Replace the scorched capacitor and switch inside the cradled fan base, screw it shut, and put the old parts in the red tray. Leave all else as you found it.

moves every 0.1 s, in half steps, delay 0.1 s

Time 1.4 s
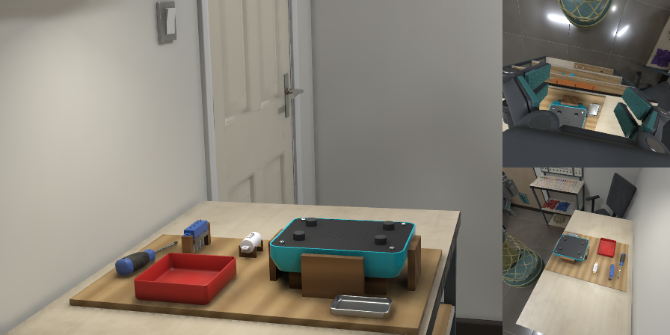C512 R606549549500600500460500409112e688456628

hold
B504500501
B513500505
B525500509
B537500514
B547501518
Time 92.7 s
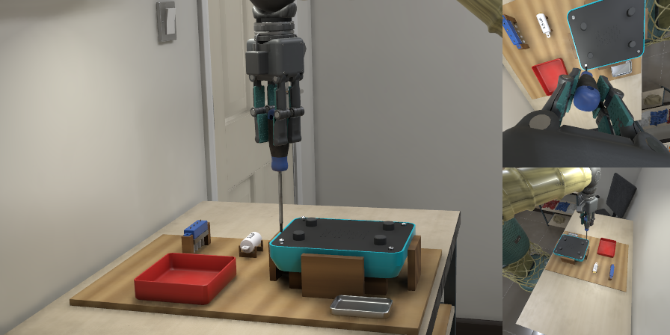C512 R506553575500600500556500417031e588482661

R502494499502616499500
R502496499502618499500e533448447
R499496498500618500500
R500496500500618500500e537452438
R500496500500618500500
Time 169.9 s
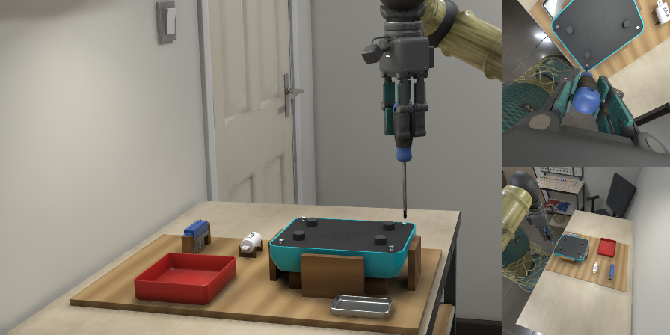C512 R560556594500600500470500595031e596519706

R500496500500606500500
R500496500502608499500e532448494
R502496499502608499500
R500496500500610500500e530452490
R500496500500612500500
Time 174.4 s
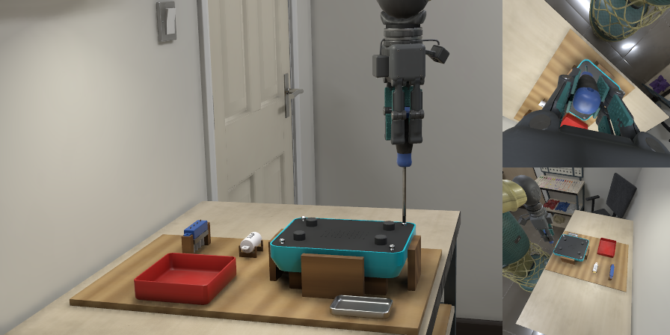C512 R559559594500600501509501400031e622477693

R499504498497386499500e459562536
R502504499498386501500
R502504499498386501500e465560528
R502504499498386501500
R500504500497388499500e465558522
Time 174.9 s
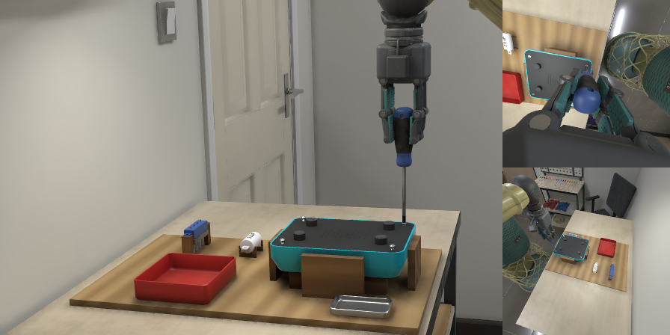C512 R559559594500600500595501468031e612492701

R499504498500390500500e464556518
R499504498500392500500
R499504498498392501500e471552514
R500504500498390501500
R500504500498390501500e472552511
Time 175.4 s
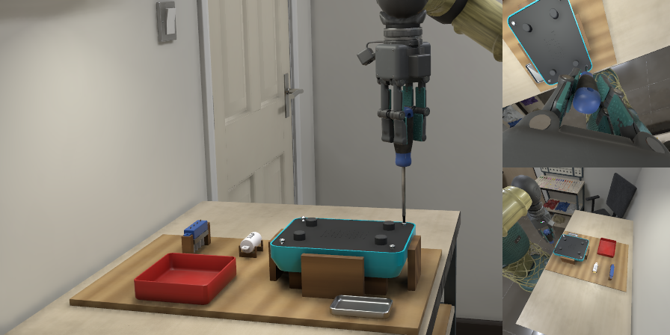C512 R559559594500600501577499564031e604506705

R499504498498392501500
R499504498498392501500e473552509
R500504500498392501500
R500504500496392501500e475554506
R499504498498398501500
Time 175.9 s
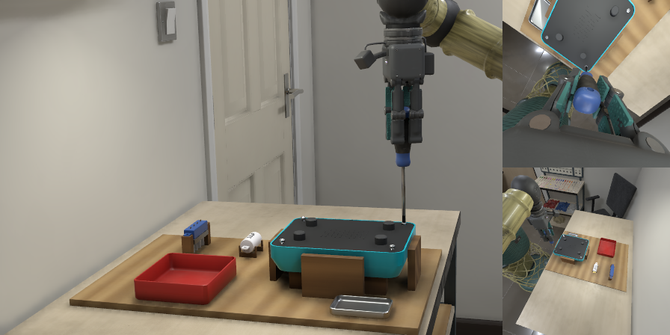C512 R559559594500600501487499599031e597518707

R499504498497434499500
hold
hold
hold
R501492497e497502499
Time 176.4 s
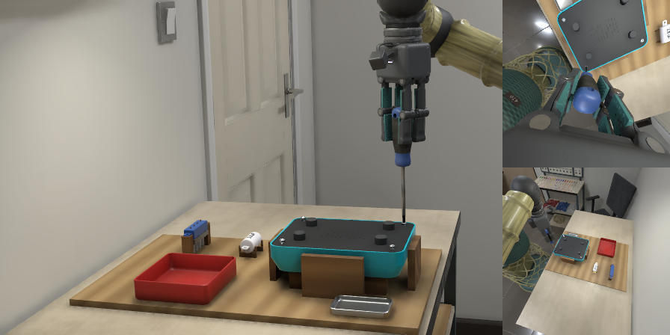C512 R559559595500600500450500587031e594524707

R501482497499508498500e499494496
R499482498500544500500e511474496
R499490498502584499500e522456497
R502496499502604499500e527452498
R502496499500608500500
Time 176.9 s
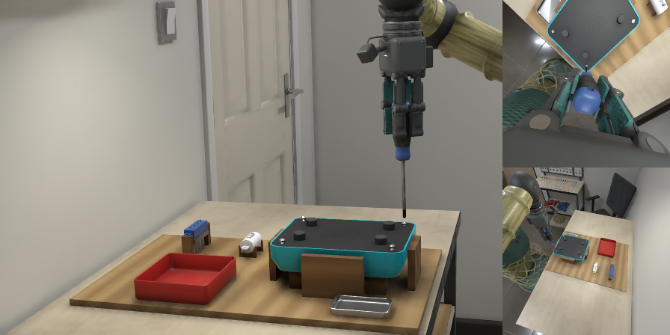C512 R559556594501600500491500600031e596519706

R502496499500608500500e530454497
R500496500500606500500
R499498498500606500500e529454493
R499496498502608499500
R502496499502608499500e530450488
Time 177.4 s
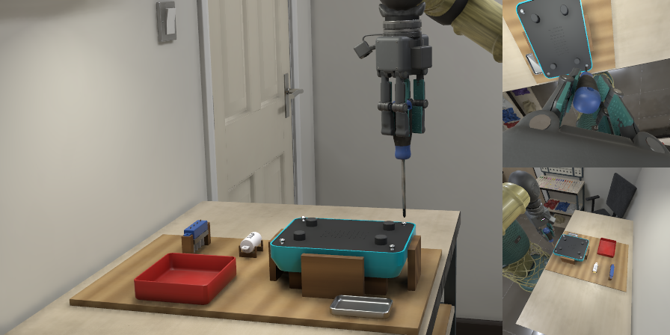C512 R559556594500600500580500561031e604506705

R501496497500610500500
R499496498500612500500e533452485
R500496500500612500500
R500496500502612499500e535448478
R501496497502612499500
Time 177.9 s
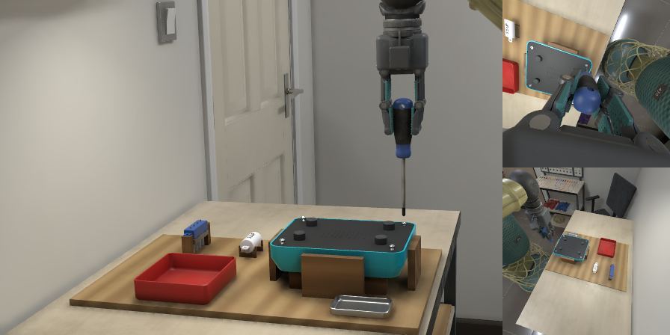C512 R559555594500600500592500461031e613492701

R499496498500612500500e538444473
R500496500500614500500e540446473
R502496499500612500500
R500496500502614499500e543440459
R501494497502616499500
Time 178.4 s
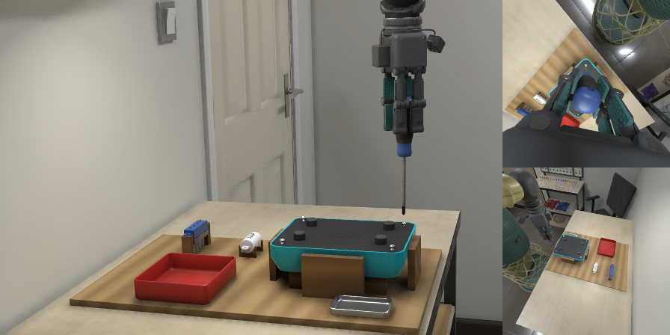C512 R559555594500600500521500402031e624477693

R499496498500616500500e548440447
R500496500500618500500e549440442
R500496500500620500500e550438433
R499496498502620499500e553436422
R501496497502618499500
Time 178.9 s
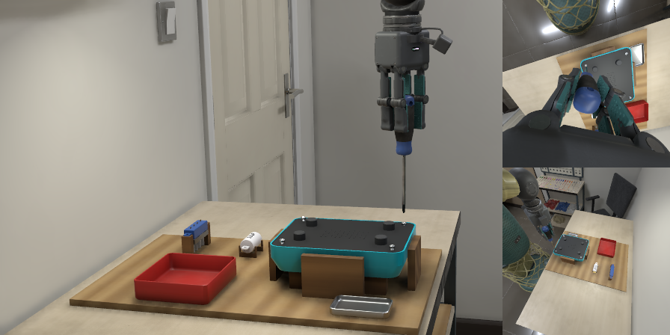C512 R559554594501600499416500446031e636460678

R500496500501614502500e555444409
R500496500501576502500
R501498502500532500500
hold
hold
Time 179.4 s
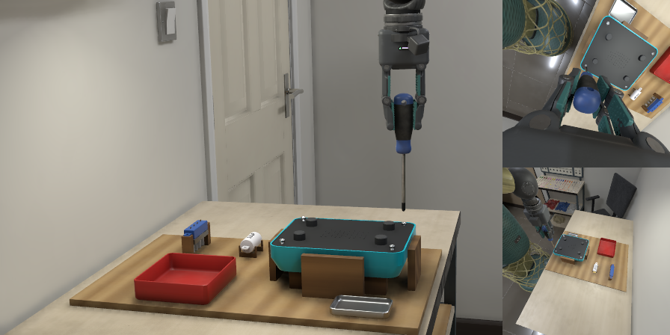C512 R559553594500600500401500512031e647449660

R501508497e490506509
R501514497e483512518
R500518500e480514521
R503518501e481514521
R502516499e485510513
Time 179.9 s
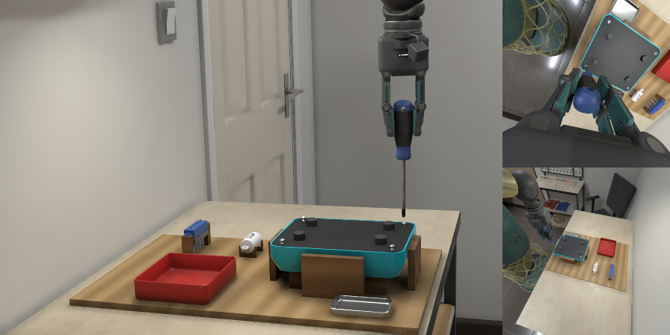C512 R559556594500600500401500512031e645451663

R500512500e490504503
R499510498e495500497
R501508497500492500500e493504504
R502506499500450500500e475526540
R500506500500406500500e455552575
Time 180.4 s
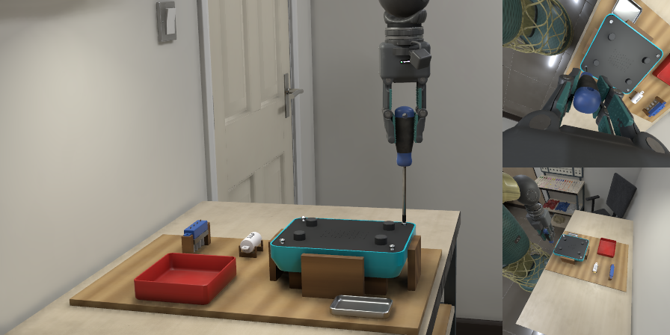C512 R560559594499600500400499505031e642452665

R499506503499386498500
R498506501499380498500e443568579
R501504497500380500500e444570573
R500504500500382500500
R500504500498394501500e460558551
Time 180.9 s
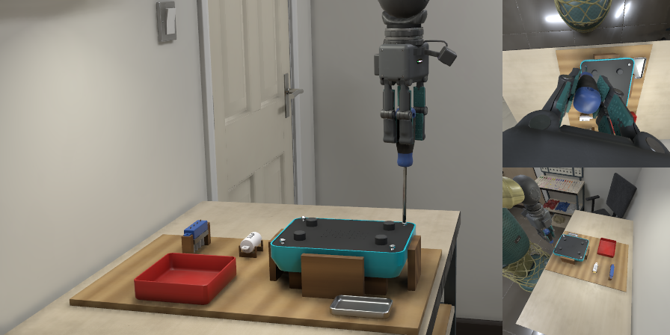C512 R560559594500600501438501421031e630467684

R500504500498406501500e469544535
R500504500499406498500
R499504498499398498500e465552534
R500504500498390501500
R498504501497386499500e462562538
